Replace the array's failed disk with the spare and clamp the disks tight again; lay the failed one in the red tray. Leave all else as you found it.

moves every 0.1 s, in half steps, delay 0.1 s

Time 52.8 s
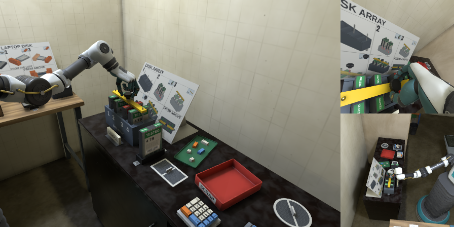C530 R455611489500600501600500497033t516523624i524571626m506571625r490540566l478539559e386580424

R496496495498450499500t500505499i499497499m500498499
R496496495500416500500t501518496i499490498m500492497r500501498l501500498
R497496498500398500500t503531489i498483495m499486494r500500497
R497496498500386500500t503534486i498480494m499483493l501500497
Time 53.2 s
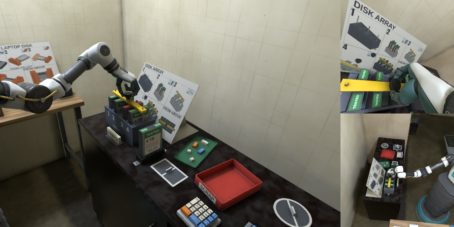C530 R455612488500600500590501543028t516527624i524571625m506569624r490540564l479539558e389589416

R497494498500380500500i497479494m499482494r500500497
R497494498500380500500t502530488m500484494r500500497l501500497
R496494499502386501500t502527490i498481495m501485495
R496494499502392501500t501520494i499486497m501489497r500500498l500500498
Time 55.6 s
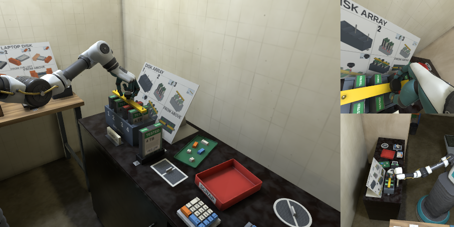C530 R455611489500600500600500497035t515522624i523572626m506571625r490540566l478539559e386580424

R497496498499458502500t500503501i500500499m500497500
R496496495500422500500t500503501m500499500
R496496495500402500500t501506499i500494499m500496499r500500499
R497496498500388500500t502517495i499488498m500491497r500500497l501500498
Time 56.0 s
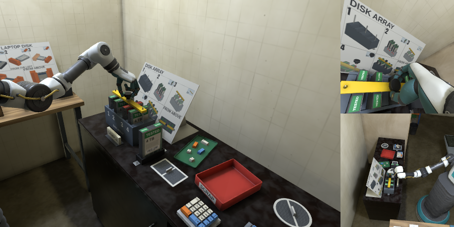C530 R455611488500600499592501540031t515525625i524572625m506569626r490540566l478539559e389589416

R497494500500380500500t502525491i498483496m500487494
R494494501502378501500t502520493i498485496m500489495r500500497l501501497
R493494500502384501500t502516495i499487497m500491497r500500497
R493494500502390501500t502514496i499488498m500492498l500500498
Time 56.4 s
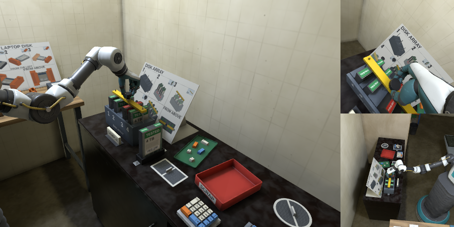C530 R456612488501600499535501594027t514527624i524571625m506568625r490540562l479540556e400589408

R491494498502410501500t501507498i499494499m500496499r500500499l500499500
R491494498500438503500t501500500i499500500m500500499r500500502l500500501
R491494496500466503500t501498500i500503500m500502500r500500502
R491494496t501497500i500505500m500504500l500500501
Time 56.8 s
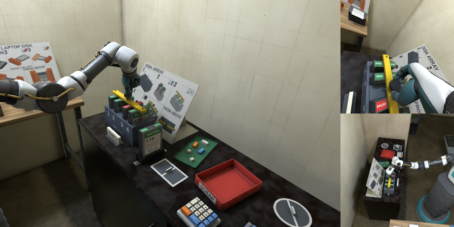C530 R456611489500600500488500599031t513525624i523572626m506570625r490540563l479540557e406579409

Rt502497500m500503500
Rt501498500i500501500
hold
hold
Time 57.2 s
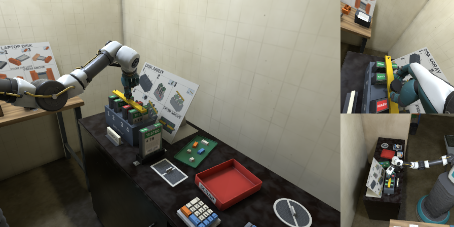C530 R455611488500600500487500599037t515522624i524575626m506573625r490540563l479539557e406579409

R498496499500506500500
R497496498498538499500
R497498498498574499500t500501501i500497500m501498500r500500503l500500503
R494498498500576500500t500504501i500494500m501496500
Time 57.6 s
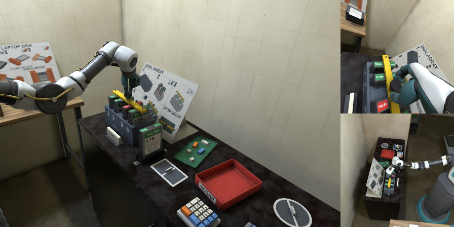C530 R455611488500600499512501599037t515522624i524574626m506573625r490540564l478539558e403585408

R496494499501552498500m501500500
R498494499500500500500t501504499i500497499m500498499l501500500
R500496497500444500500t502514496i499493498m499492498r500501498l501500498
R501496496500424500500t501507498i499497499m500496499r500500499l500500499
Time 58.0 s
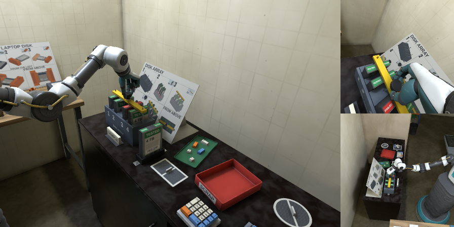C530 R455611489500600499517501599030t516526624i524571625m506571625r490540565l479539559e403586408

R500494497501440498500t499498501i500500501m500501501r500500501l499500501
R497494498500464500500t498496501i500503501m501504501r500500501
Rt498494500i500504500m500506500r500500501l500500501
Rt499495500i500504500
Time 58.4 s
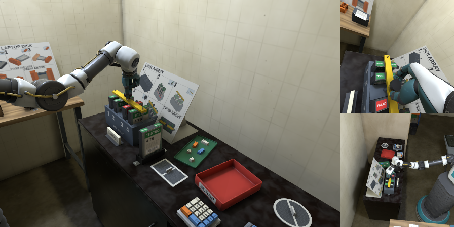C530 R455611488500600499488501599036t515523625i524574626m507575626r490540566l478539560e406578410

Rt499495500m500501500
Ri500501500
R497496498501506498500t500499500i500499499m500498500
R497496498500538500500
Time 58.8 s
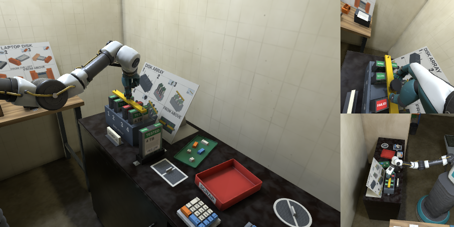C530 R455611488500600500489500599042t515519625i524576626m507576626r490540566l478539560e406579410

R496498499500574500500
R493496500500598500500
R493496500501608498500
R494496501501616498500
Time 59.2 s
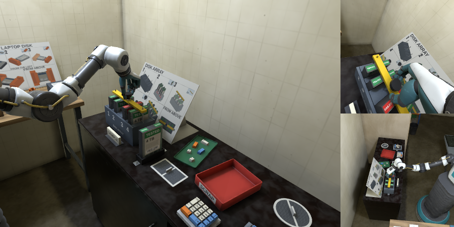C530 R455611488499600500547501588042t515519625i524575625m506575625r490540566l478539560e398590408

R494498501498620499500
R496496502498618499500
R496494502498614499500
R497494500500602497500t500506500i500496500m500495500
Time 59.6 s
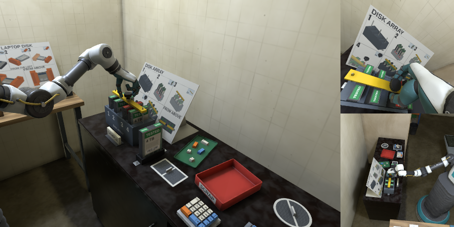C530 R455612489499600500596501526042t515519625i524575625m506575625r490540566l478539560e387587419

R496494499500570497500
R497494498498540499500i500496500m500495500
R497496498498518499500t500504500i500499500m500495500
R497494498t501508498i499497499m500496498r500500499l501500499
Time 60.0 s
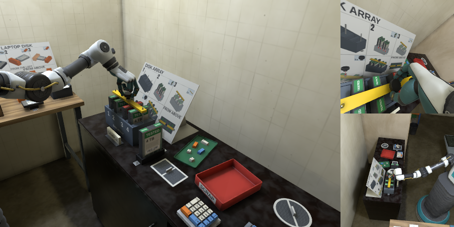C530 R455611489500600500600500492032t515524625i524571625m506570626r490540566l478539560e385578425

R496494499500500500500t502522493i499490498m499490496r500500498l501500497
R497492498500486500500t504532487i498484496m499485493r500500497
R497492498500456500500t504533487i498483496m499484494r500500497l501500497
R497492498500430500500t504534485i498482495m500483493r500500497l501500497
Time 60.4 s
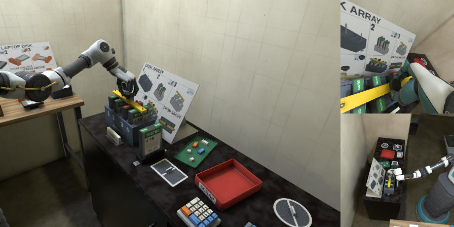C530 R455611489500600500600500504027t515528624i524571625m506569625r491540563l479539557e386582423

R498492496500410500500r500500497
R498492496502394501500t503532487m500484494r500500497l500500498
R498492499502384501500t503528489i498484495m500485494r499500497l500500498
R497492498500378500500t502525491i498486496m499487495l500500498
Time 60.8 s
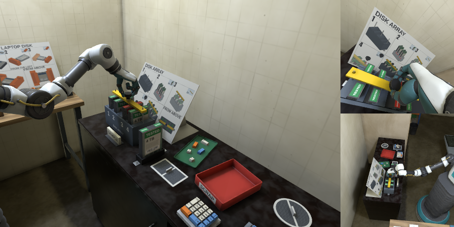C530 R455611488500600500574501567027t515528624i524571625m506569625r491540560l479539554e393591412

R497492498500382500500t501521493i498489497m500489496r500501498l500501498
R497492498500388500500t501519494m500490497
R497494498502402501500t501517495i499490498m500491497r500501499l500501499
R497496498502428501500t502519494r499501499l500501499
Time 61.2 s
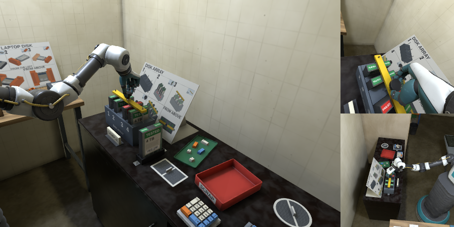C530 R455610489501600500507500600028t515527624i524571625m506569625r491540558l479541552e404584408

R497496498500458503500t502522493i499488497m500489496
R497496498499480502500t503526491i498486496m500487495r500501499l500501499
R495494496t503528490i498485496m500486495r500502499
R495494496500500500500t503529489
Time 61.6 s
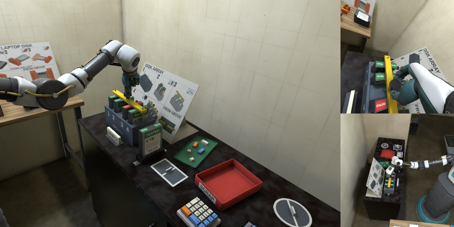C530 R455610489500600500487500599028t515527624i524570625m506569625r490542556l478542551e406578410

Ri498485496
Rt504528489
hold
Rt504526490i498486496
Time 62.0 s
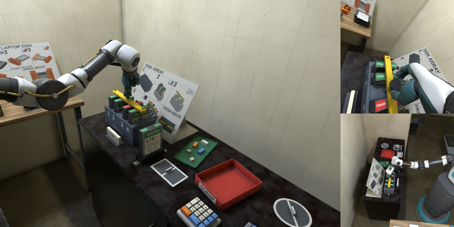C530 R455610488500600500488500599027t514528624i524570625m507569625r490543556l478542551e406578410

R497486498
R497474498
R497468490501502498500
R497472480504506498500
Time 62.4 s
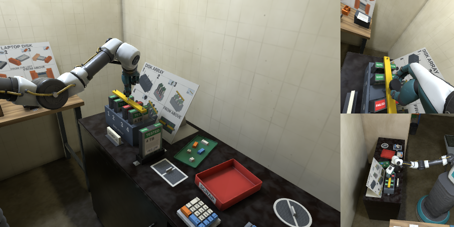C530 R455607488500600500488500599028t515527624i524570625m507569625r490543556l478542551e406578410

R494484461506512495500
R495492444510518493500
R492500427513522490500
R492502414516524489500
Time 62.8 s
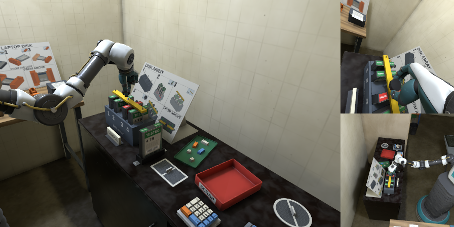C530 R455606478506600506499494600028t515527624i524570625m507569625r490543556l478542551e409591395

R491502406518528489500
R491502406518528489500
R490504410516528489500
R489512417513530492500
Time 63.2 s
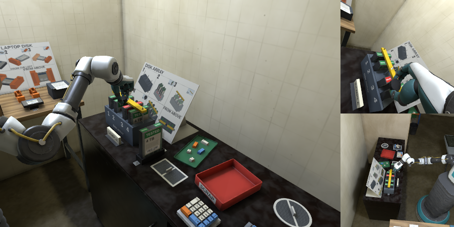C530 R454607460516597516518481597028t515527624i524570625m507569625r490543556l478542551e416597361

R490518423511530496500
R490532430508532499500
R491548438505534504500
R493564452501536508500t502526491m499487495
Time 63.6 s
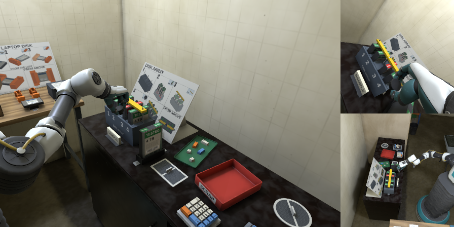C530 R453613445522596518538475589028t515527624i524570625m507569625r490543556l478542551e421586337

R498574469496536512500
R500584483492534517500
R501588496489532522500
R502588501488530523500
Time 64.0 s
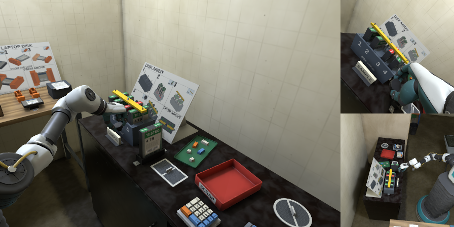C530 R453630440514599510560484578028t515527624i523570625m506569625r490543556l478542551e410601340

R499586504487528520500
R499576502490524517500
R499560502492518514500
R500544500494510508500
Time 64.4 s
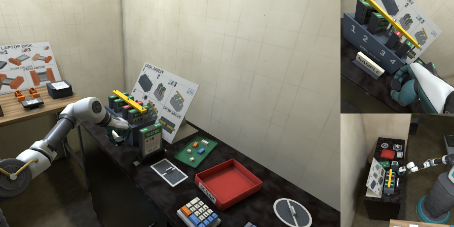C530 R453646441502600501574498568028t515527624i523570625m506569625r490543556l478542551e400612351

R500534500498506503500
R498530499
R497528500
R497518500
